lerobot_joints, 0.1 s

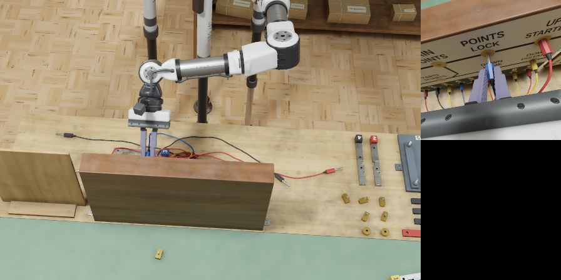R joints 40 104 95 96 122 80 -90, 361 -657 236, 44 -56 -70, -78 -63 1, 14. Torso joints 679. Base. Camera 1041 -1205 1596, -36 43 -83, 74 67 3
{"j1.pos": 39.7, "j2.pos": 104.3, "j3.pos": 95.2, "j4.pos": 95.7, "j5.pos": 122.0, "j6.pos": 79.8, "j7.pos": -89.9, "grip.pos": 12, "t1.pos": 679.3, "forward.pos": 0.0, "left.pos": 0.0, "turn_left.pos": 0.0}

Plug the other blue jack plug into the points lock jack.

{"j1.pos": 40.0, "j2.pos": 104.1, "j3.pos": 95.4, "j4.pos": 94.4, "j5.pos": 121.9, "j6.pos": 79.3, "j7.pos": -89.0, "grip.pos": 0, "t1.pos": 679.3, "forward.pos": 0.0, "left.pos": -0.1, "turn_left.pos": 0.0}
